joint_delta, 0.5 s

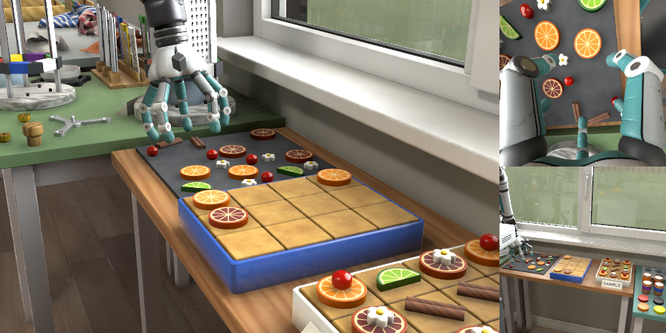R joints -18 58 101 -38 24 -59, 557 96 70, 9 -23 -97, -37 90 -25, 119, tips 0 -68 147, 65 -21 147, 40 55 146, -40 55 146, -64 -21 146. Torso joints 802. Base. Camera 212 -940 400, 38 85 -35, 91 -41 -1

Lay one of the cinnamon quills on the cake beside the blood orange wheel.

R451523449554530500501t500500500i500500500m500500500r500500500l500500500 B500500500
